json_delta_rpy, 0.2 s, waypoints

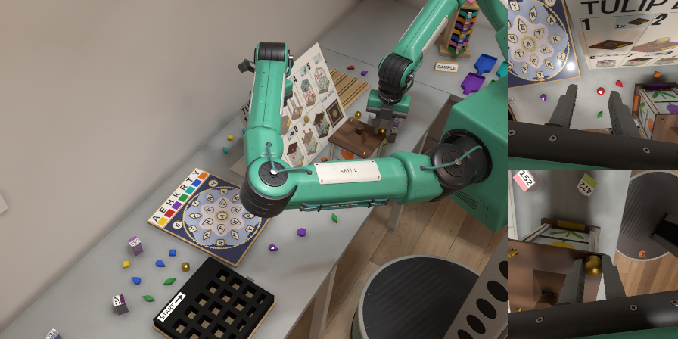R 363 93 178, 0 -1 -100, -80 -59 1, 22. L 503 396 261, -1 1 -100, 7 -100 -1, 40. Base. Camera -318 1025 1176, 56 -39 -73, -58 -82 -1

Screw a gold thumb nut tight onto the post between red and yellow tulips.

{"right": {"position": {"x": 0.2, "y": -0.5, "z": -0.8}, "rotation": {"roll": -0.1, "pitch": 0.0, "yaw": 4.9}, "grip": 0.34}, "left": {"position": {"x": 0.1, "y": 0.1, "z": 0.0}}}
